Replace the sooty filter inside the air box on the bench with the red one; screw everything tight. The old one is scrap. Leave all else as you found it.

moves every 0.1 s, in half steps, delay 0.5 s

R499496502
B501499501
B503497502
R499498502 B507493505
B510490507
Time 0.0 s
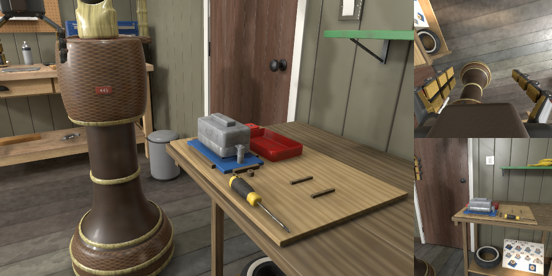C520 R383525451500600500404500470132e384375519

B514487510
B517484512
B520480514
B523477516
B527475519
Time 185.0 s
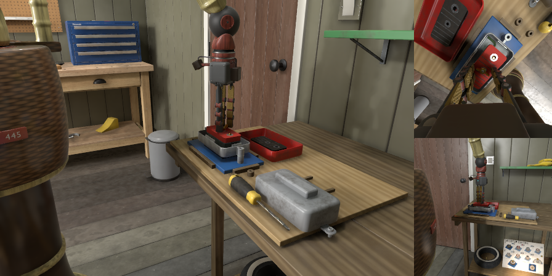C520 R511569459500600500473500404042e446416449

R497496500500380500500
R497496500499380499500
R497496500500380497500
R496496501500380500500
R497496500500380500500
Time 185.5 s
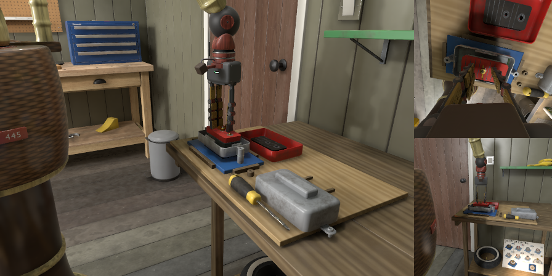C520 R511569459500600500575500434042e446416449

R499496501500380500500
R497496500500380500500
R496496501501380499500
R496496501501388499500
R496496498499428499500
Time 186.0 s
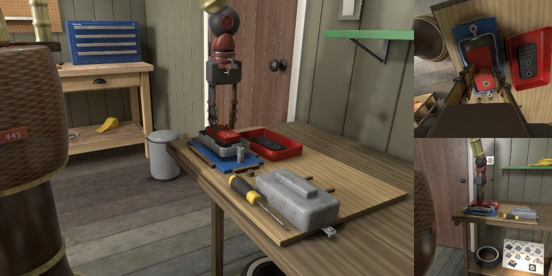C520 R511569459500600500592500539042e446416449

hold
R497496500500496500500
hold
hold
R497496500500500500468
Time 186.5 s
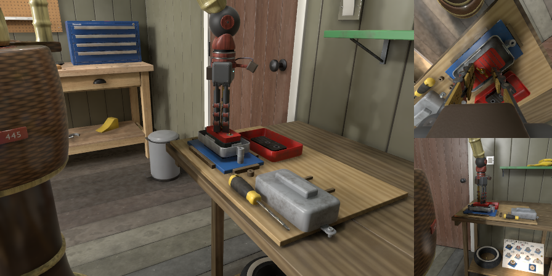C520 R511569459500600500512500599042e446416449

hold
hold
hold
hold
hold
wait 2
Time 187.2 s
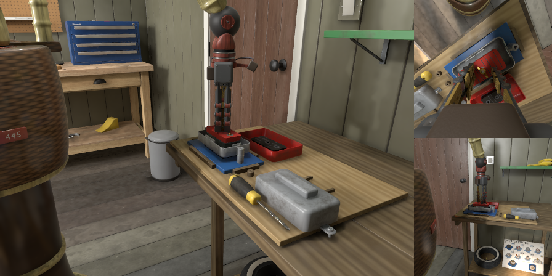C520 R511569459500600500507500600042e446416449

hold
hold
R497496500501510499500
R499496501501550499500
R499496501500594500500
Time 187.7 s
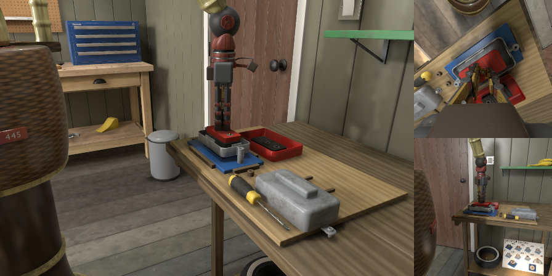C520 R511569459500600500507500600015e446416449

R500496500500616500500
R500496500500620500500
R499496499500622500500
R499496499500622500500
R499496499500620500500
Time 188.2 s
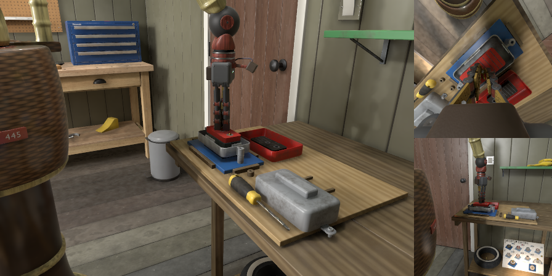C520 R511569459500600500531500595013e446416449

R499496499500620500500
R499496499500622500500
R499496499500622500500
R497496497501620501500
R496496498501620501500
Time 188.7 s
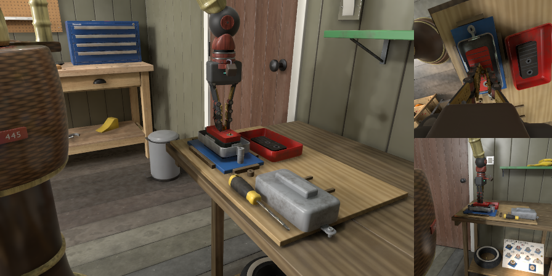C520 R511569459500600500599500513013e447416449

R496496498500620500500
R496496498500620500500
R496496498500622500500
R494496500500622500500
R494496500500620500500
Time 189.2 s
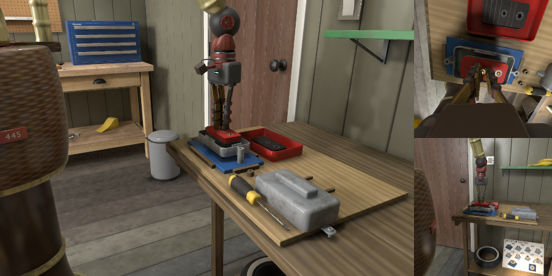C520 R511569459500600500555500417013e447416449

R496496501500620500500
R496496501500622500500
R496496501501622501500
R496496501501620501500
R496496501500620500500
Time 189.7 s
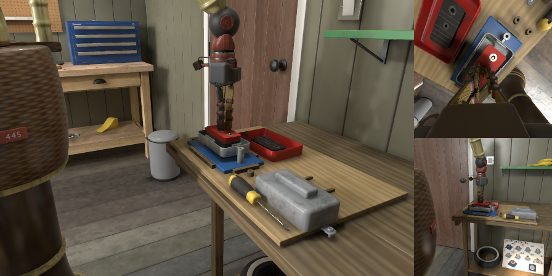C520 R511569459500600500449500414013e447416449

R496496501500620500500
R497496503500622500500
R497496503500622500500
R499496501500612500500
R499496501500570500500
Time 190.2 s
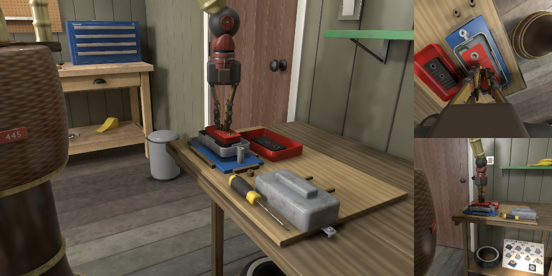C520 R511569459500600500400500509013e447416449

R499496501500526500500
hold
hold
R499496501500500500529
R497496500
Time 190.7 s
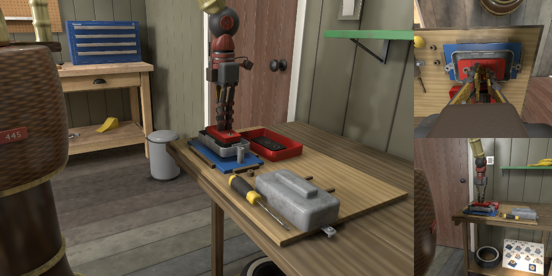C520 R511569459500600500458500591012e447416449

hold
hold
hold
hold
hold
hold
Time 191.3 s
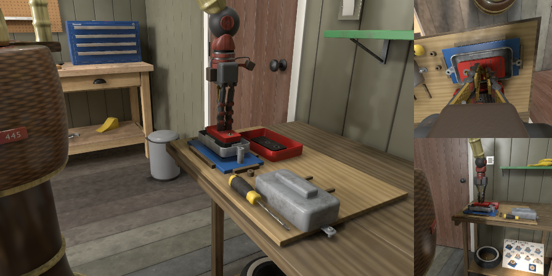C520 R511569459500600500463500593014e447416449

R497496500500492500500
R497496500501450499500
R497496500501406499500
R496496498500386500500
R497496500499382499500
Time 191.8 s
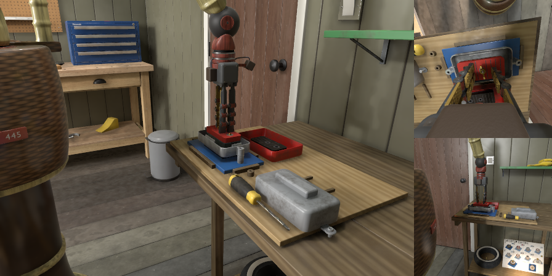C520 R511569459500600500463500593042e447416449

R497496500499382499500
R497496500500382500500
R497496500500382500500
R497496497500380500500
R497496497500380500500
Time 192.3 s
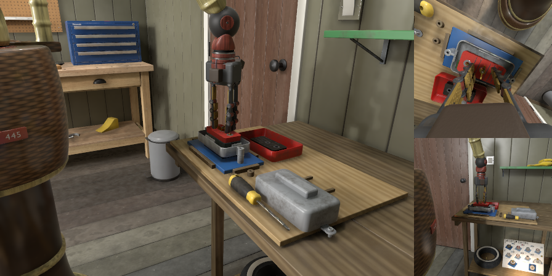C520 R511569459500600500413500549042e447416449

R497496500501382499500
R497496500501382499500
R497496500499382499500
R499496499499382499500
R497496500500388500500
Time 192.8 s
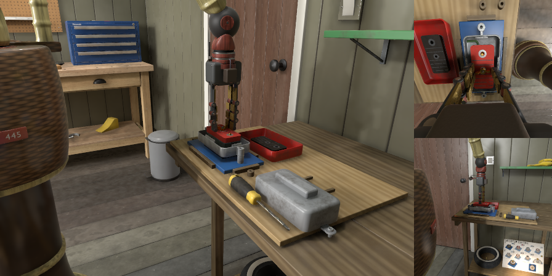C520 R511569459500600500417500444042e447416449

R497496500500430500500
R497496500500474500500
hold
hold
R497496500500502500460
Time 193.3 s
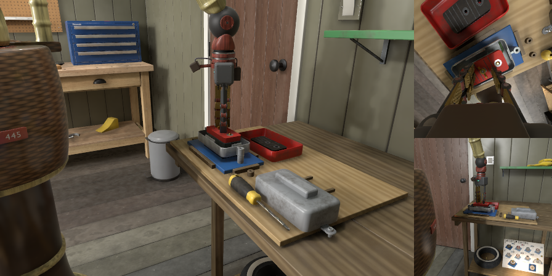C520 R511569459500600500512500401042e447416449

R497496500500502500460
R497496500500500500460
hold
hold
R497496500499500499462
hold
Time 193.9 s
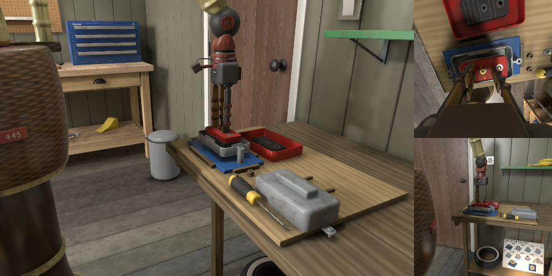C520 R511569459500600500532500405042e447416449

hold
hold
hold
hold
hold
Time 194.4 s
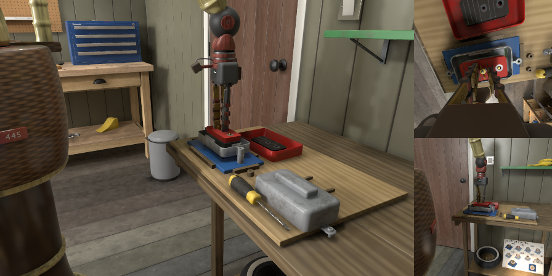C520 R511569459500600500533500405018e447416449

R497496500501504499500
R497496500501522499500
R497496497500540500500
R496496498501550501500
R496496498501552501500
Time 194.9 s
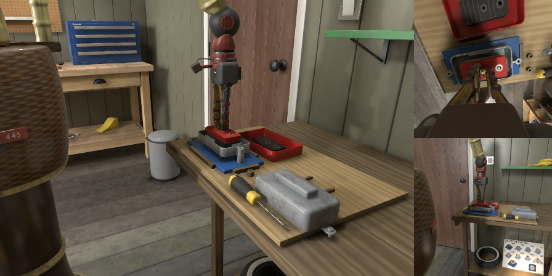C520 R511569459500600500533500405012e447416449

R496496498500552500500
R496496498500552500500
R496496498500552500500
R496496498500552500500
R496496498500552500500
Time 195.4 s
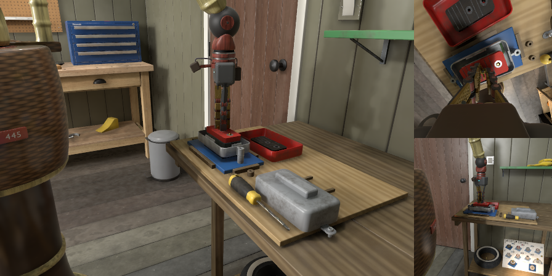C520 R511569459500600500503500400012e447416449

R496496498500552500500
R496496498500552500500
R496496498500550500500
R497496500500540500500
R497496500500482500500
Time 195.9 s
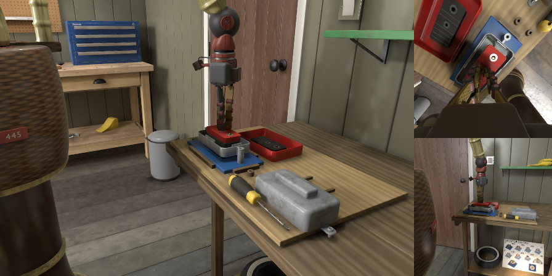C520 R511569459500600500456500410012e447416449

hold
hold
hold
hold
R497496500500498500538
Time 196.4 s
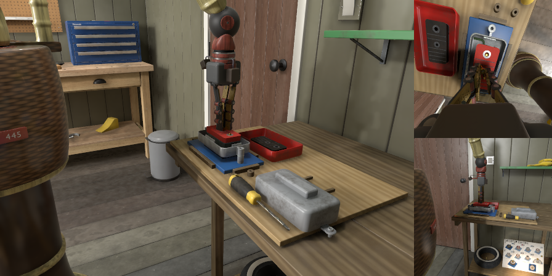C520 R511569459500600500427500432012e447416449

hold
hold
hold
hold
hold
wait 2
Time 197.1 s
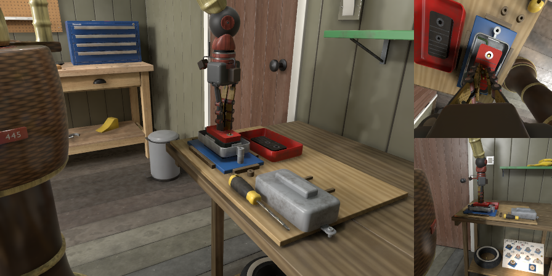C520 R511569459500600500436500423014e447416449

hold
hold
hold
hold
R496460498
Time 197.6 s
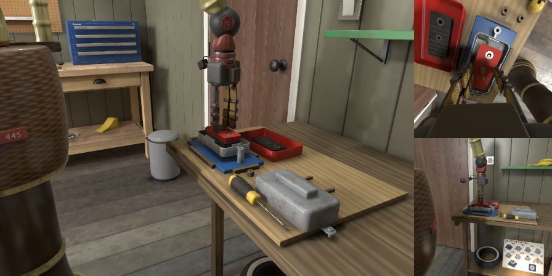C520 R511569459500600500436500423050e447416449

R497426494500498497500
R513410470500482497500
R526424439500462500500
R546454411500446500500
R554486393499436501500
R556500386499432501500
R556496386500430500500
R553494388499430499500
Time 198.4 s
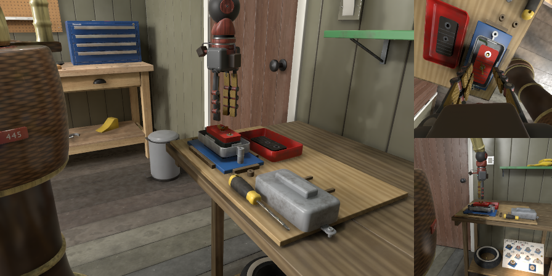C520 R512558456501600500440500420050e442408446

R552494390497430497500
R552494390497430497500
R553494391499432499500
R548498401499440499500
R542498412499446499500
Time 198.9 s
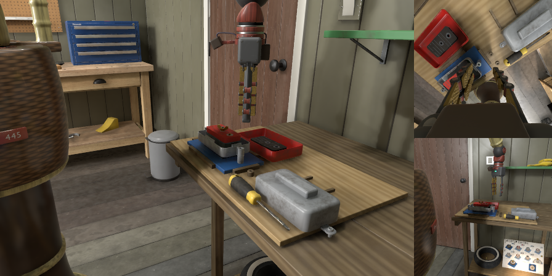C520 R526552428500600501494501400050e448411431

R532496431497456497500
R523494450497468497500
R509494474499482499500
hold
hold
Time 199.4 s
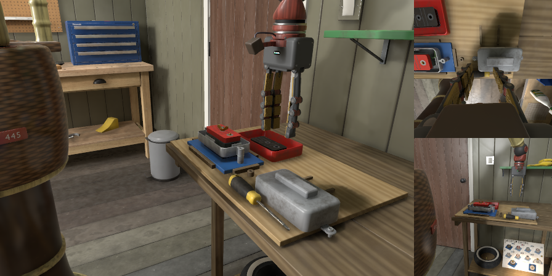C520 R541552399500600501553501415050e454423415

hold
R497510500500548500500
R497524500500594500500
R497530500500610500500
R499526499499612499500
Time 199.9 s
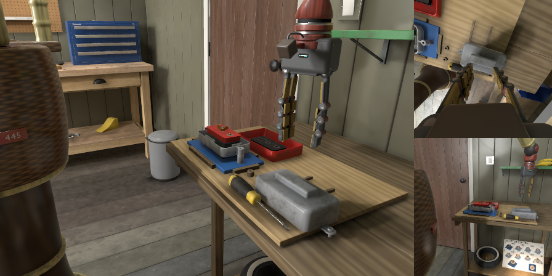C520 R546552387500600500573500432050e457429410

R496526501500612500500
R496526501501612499500
R497526500501612499500
R496528498500608500500
R496534498500592500500
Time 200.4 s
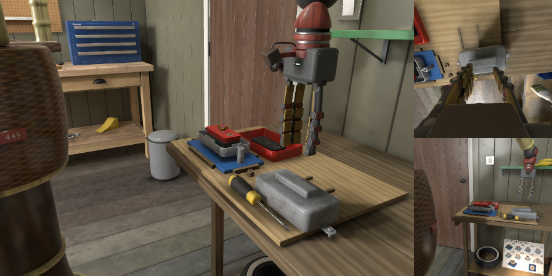C520 R547557388500600500527500404050e458432410

R497542500500570500500
R496546501500538500500
R497540500499512499500
R497522500
hold
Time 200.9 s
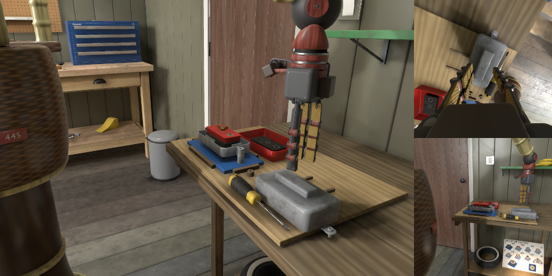C520 R546565387500600500431500428050e459438409

hold
hold
R496496501501500499472
hold
R497496500500500500500
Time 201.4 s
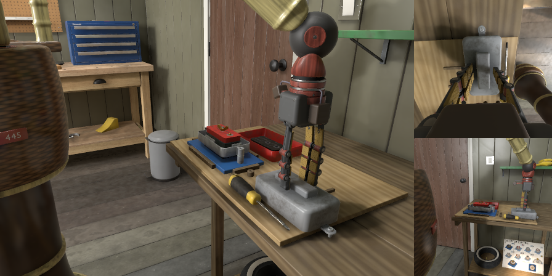C520 R547576387500600499411500454050e461447409

hold
hold
hold
hold
hold
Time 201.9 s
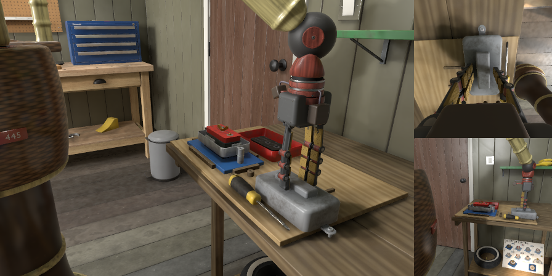C520 R547576388501600500411501454050e461446409

hold
hold
hold
hold
R496484498
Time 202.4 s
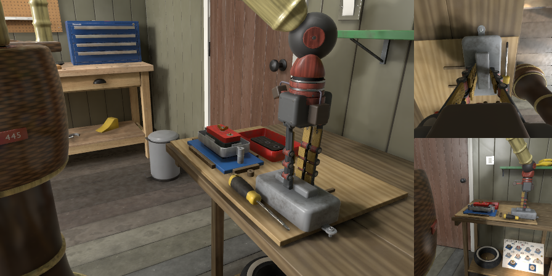C520 R547576387500600500411500454032e461447409

R496472498
R497460500
R496452501
R497426500
R496402501
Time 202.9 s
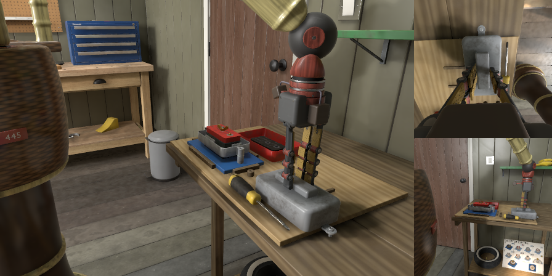C520 R547576387500600500411500454031e461447409

R491386511
R480390529501500501500
R465424560
R452464591
R444488606
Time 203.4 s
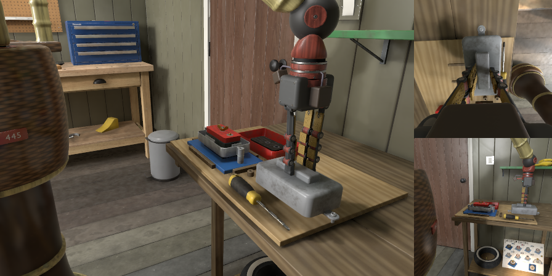C520 R546566387501600500411500454031e459438409

R444492609
R443492607
R442494606
R443492604
R443494604
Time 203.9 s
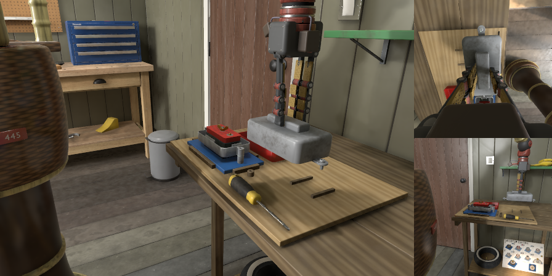C520 R540545399501600500411500454031e452417416

R444494606
R444496606
R445502600
R453510588
R469532555
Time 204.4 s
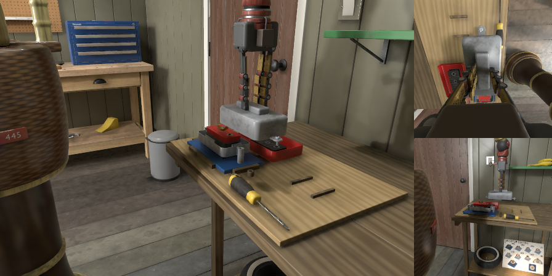C520 R526544428501600500411500454031e444406431

R484552525
R494552505
R500534500
R496514498
R494500500
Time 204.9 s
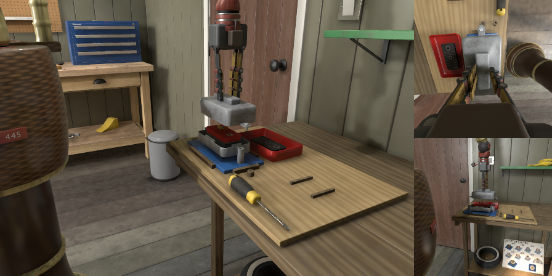C520 R512546456501600500411500454031e438401446

hold
hold
hold
hold
R500498497500502500500
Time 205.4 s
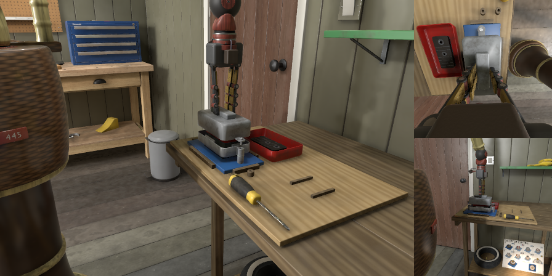C520 R511557459500600500411500454031e442407448

R500500497
R500502497
R500500500
R497500500
R497500500
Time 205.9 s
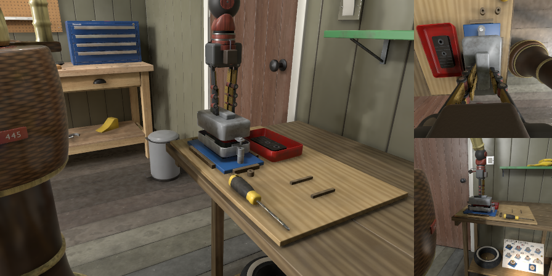C520 R511557459500600500411500454031e442407448

R497502500
R497500500
R497498497
R497496494500498500500
R500496497
